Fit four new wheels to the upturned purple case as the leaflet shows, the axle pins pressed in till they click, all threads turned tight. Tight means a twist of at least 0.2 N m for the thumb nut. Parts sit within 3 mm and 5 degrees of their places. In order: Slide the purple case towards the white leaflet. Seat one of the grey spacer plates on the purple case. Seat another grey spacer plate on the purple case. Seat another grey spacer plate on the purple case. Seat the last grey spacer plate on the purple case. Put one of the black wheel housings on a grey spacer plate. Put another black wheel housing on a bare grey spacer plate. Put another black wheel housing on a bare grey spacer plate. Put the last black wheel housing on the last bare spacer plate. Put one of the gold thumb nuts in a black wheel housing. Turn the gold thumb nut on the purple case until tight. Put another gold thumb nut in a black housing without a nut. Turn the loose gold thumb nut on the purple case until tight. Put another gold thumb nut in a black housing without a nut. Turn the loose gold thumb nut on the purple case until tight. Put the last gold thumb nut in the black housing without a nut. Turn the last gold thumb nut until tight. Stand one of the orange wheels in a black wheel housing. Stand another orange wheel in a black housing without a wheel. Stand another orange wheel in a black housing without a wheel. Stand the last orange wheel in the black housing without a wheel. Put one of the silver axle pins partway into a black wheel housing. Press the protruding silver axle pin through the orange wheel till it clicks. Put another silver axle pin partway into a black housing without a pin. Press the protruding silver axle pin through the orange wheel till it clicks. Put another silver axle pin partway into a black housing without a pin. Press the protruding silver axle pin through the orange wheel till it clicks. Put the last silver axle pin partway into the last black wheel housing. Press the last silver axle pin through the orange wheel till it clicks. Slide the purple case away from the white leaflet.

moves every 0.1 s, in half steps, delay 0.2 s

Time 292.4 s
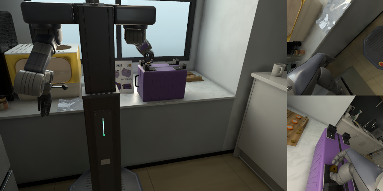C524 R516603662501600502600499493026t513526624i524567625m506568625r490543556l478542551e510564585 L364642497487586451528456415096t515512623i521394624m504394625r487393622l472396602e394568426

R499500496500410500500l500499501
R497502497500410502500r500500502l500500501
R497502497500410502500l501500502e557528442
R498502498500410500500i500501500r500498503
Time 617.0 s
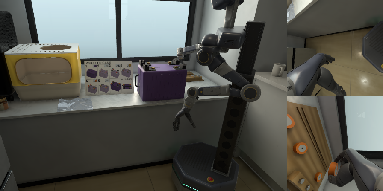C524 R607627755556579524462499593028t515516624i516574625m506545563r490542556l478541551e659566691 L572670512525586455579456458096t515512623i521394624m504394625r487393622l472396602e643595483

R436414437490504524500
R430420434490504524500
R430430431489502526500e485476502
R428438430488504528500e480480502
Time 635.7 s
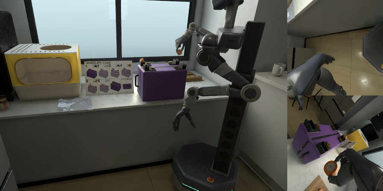C524 R586586698483597517425499433028t515517624i515573626m506545562r490543556l478542551e678565686 L572670512525586455579456458096t515512623i521394624m504394625r487393622l472396602e643595483

R493490423513448520500e497524498
R496492415511448521500e495526497
R499494410509448520500e492532498
R501494402507448523500e489538495
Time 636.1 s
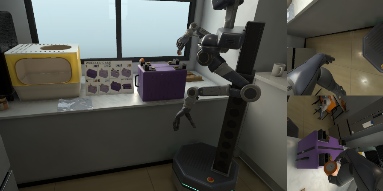C524 R584584682462591517457499410028t515517624i516573626m506545562r490543556l478542551e677571685 L572670512525586455579456458096t515512623i521394624m504394625r487393622l472396602e643595483

R505496397504446524500e489540495
R512498392501446524500e488540493
R518502391500448523500
R518508406499456521500
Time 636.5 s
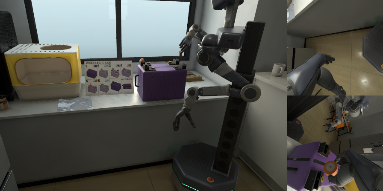C524 R584583659442582501497499400028t515517624i516573626m506545562r490543556l478542551e675580684 L572670512525586455579456458096t515512623i521394624m504394625r487393622l472396602e643595483

R516516425498466515500
R509522454498480508500
R505526480499492502500t500518497e505520489
R503520495500498500500
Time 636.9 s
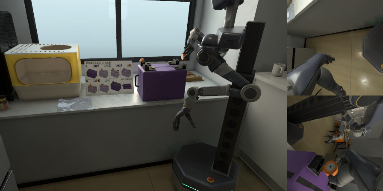C524 R587586642435574485522500403028t515517624i516573626m506545562r490543556l478542551e672589681 L572670512525586456579456458096t515512623i521394624m504394625r487393622l472396602e643595483

R501510498
R500504500
hold
hold
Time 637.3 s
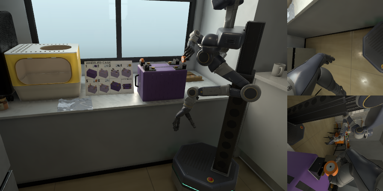C524 R587589642435574484523499403028t514517624i516573626m506545562r490543556l478542551e673591680 L572670512525586455579456458096t515512623i521394624m504394625r487393622l472396602e643595483

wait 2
R501502498499500502500
R499506497
R499508497499500502500
R499508497500500504500
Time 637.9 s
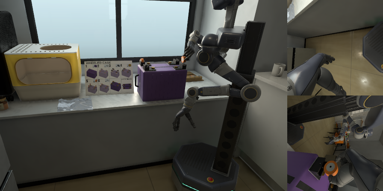C524 R587590642434574484523499403028t514517624i516573626m506545562r490543556l478542551e673592679 L572670512525586455579456458096t515512623i521394624m504394625r487393622l472396602e643595483

R501508498
R501508498
R501508498
R501508498
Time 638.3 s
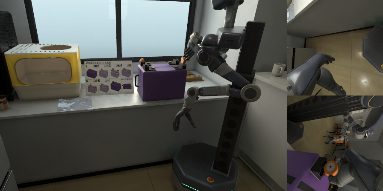C524 R587591642433572483523499403028t514517624i516573626m506545562r490543556l478542551e674595677 L572670512525586455579456458096t515512623i521394624m504394625r487393622l472396602e643595483

R501508498
R501506498
Rt502519497
hold
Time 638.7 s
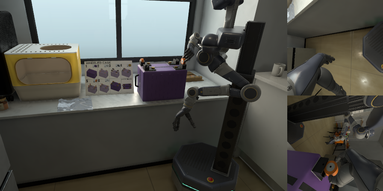C524 R587593642433572483523499403028t514517624i516573626m506545562r490543556l478542551e674596676 L572670512525586455579456458096t515512623i521394624m504394625r487393622l472396602e643595483

hold
R501504498
R501510498
R501512498
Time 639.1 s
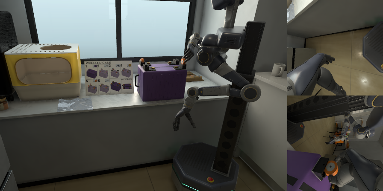C524 R587594642433572483523499403028t515517625i515574626m506545562r490543556l478542551e675596676 L572670512525586455579456458096t515512623i521394624m504394625r487393622l472396602e643595483

R500514500
R500514500e506502494
R501514498
R501514498
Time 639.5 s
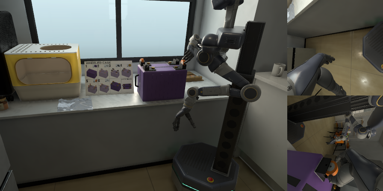C524 R587597642433572483523499403028t515517625i515574626m506545562r490543556l478542551e675598675 L572670512525586455579456458096t515512623i521394624m504394625r487393622l472396602e643595483

R501512498
R501508498
R501504498
hold
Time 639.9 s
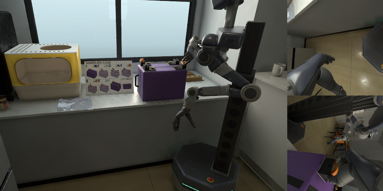C524 R587600642433572483523499403028t515517625i515574626m506545562r490543556l478542551e676600673 L572670512525586456579456458096t515512623i521394624m504394625r487393622l472396602e643595483

hold
R499500497501500498500t501514498i501487497
Rt500505499i500496499
Rt500499500i500501500
Rt500498500i500502500
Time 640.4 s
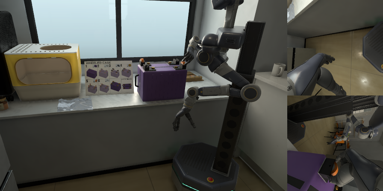C524 R587600642434573484523499403028t515516625i515574626m506545562r490543556l478542551e676599673 L572670512525586455579456458096t515512623i521394624m504394625r487393622l472396602e643595483

Rt500497500i500503500
Rt500496500i500504500
R502496501t500490500i500512500m500499505r500498504l500499504
R504490500499500502500t500493500i500510500m500498507l500499503
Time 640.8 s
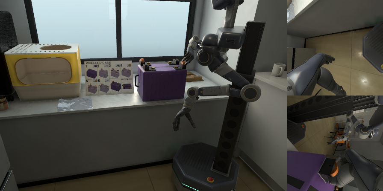C524 R587600641434573484523499403034t515513625i515578626m506545562r490543556l478542551e676599673 L572670512525586455579456458096t515512623i521394624m504394625r487393622l472396602e643595483

R507480500m500499508r500498507l501498506
R509472501m500500506r500500504l501500503
R505462510501504498500m500500505r500500504l500500503
R501456524500510496500l500500502e501460524
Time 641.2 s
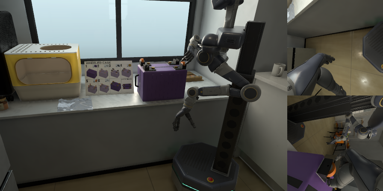C524 R588596642433572483523499403045t515506625i515587626m506543571r490541562l478540556e676598674 L572670512525586455579456458096t515512623i521394624m504394625r487393622l472396602e643595483

R488464554500524488500t500501500r500500502e504450528
R475476583500540481500e499448528
R466488601500552477500r500499501l501500501e499448525
R465496610500558474500r500499501e497446524
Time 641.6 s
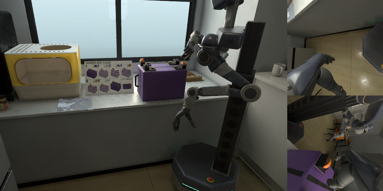C524 R586589654438578495505498400044t515506625i515587626m506543574r490541565l478540558e676588680 L572670512525586456579456458096t515512623i521394624m504394625r487393622l472396602e643595483

R472500610495560474500l500499501e497448520
R477502606491562473500e497452517
R484506598488564474500e493454515
R487508590487564475500e493460512
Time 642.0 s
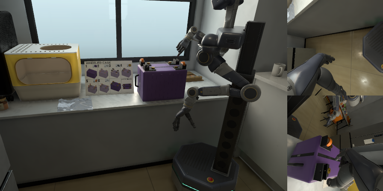C524 R580589679458590515461497408044t515506625i515587626m506543574r490540566l478539559e675577685 L572670512525586455579456458096t515512623i521394624m504394625r487393622l472396602e643595483

R490508581484562476500e491464511
R492512575480562479500e490472508
R494514567478564482500e491478506
R494514560477564484500e495482504
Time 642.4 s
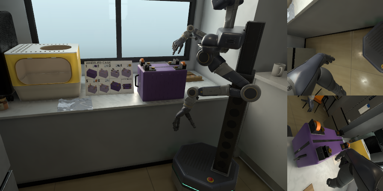C524 R579592697483597516423498436044t515506625i515587626m506543574r490540566l478539560e673569687 L572670512525586455579456458096t515512623i521394624m504394625r487393622l472396602e643595483

R494518552477562488500e492486505
R490518548475562491500e493492503
R488520542473562495500e497498501
R486524541473562498500e497502501
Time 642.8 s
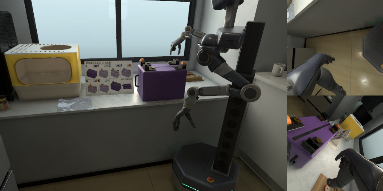C524 R577596710499600499401498485044t515506625i515587626m506543574r490540566l478539560e671566688 L572670512525586455579456458096t515512623i521394624m504394625r487393622l472396602e643595483

R485528540471562501500e498512499
R483530539472562504500e496516500
R482532541473562509500e502518497
R483538543474564512500e506524494
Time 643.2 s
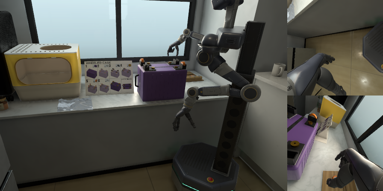C524 R574602718494598481403499526044t515506625i515587626m506543574r490540566l478539560e670567688 L572670512525586455579456458096t515512623i521394624m504394625r487393622l472396602e643595483

R484542544476564516500e506528494
R487548548478562517500e508532491
R492556551480562521500e509536489
R495564553482562522500e508542486
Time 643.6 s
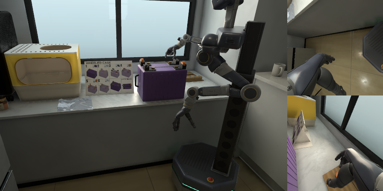C524 R569611728472591470426499567044t515506625i515587626m506543574r490540566l478539560e671573687 L572670512525586455579456458096t515512623i521394624m504394625r487393622l472396602e643595483

R501576555485562524500
R509590557489562526500
R514606553491556525500
R518616547494548522500e486570473
